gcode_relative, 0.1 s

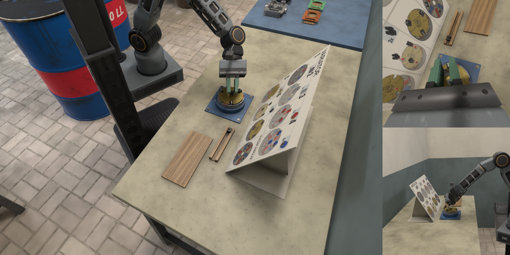R 184 -475 104, -46 -66 -59, -82 57 -1, 15. Base. Camera -248 -947 706, 28 54 -79, 85 -53 -5

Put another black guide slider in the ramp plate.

G91 G1 X-2.6 Y-3.4 Z-4.0 A0.0 B0.0 C0.0 S0.2
